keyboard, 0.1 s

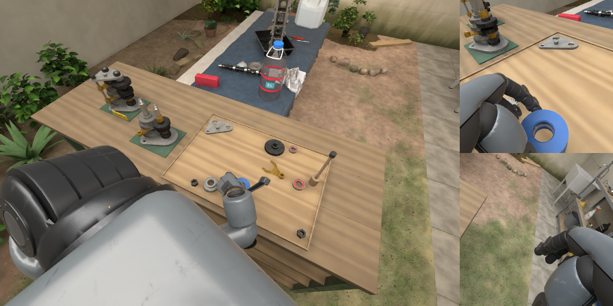R 576 389 -14, 0 100 0, 68 0 73, 96, tips 17 -13 122, 29 106 123, 6 107 125, -18 107 121. L 34 634 315, 37 89 26, 68 -6 -73, 34, tips 14 -11 124, 26 -79 125, 6 -44 67, -13 -41 60. Base. Head 43 54. Camera 721, 0 81 59, 100 0 0

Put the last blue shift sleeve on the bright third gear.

L> a8 r13 w17 q2 x15 thumb 1 0 1 middle 0 0 -1 ring 0 -1 -1
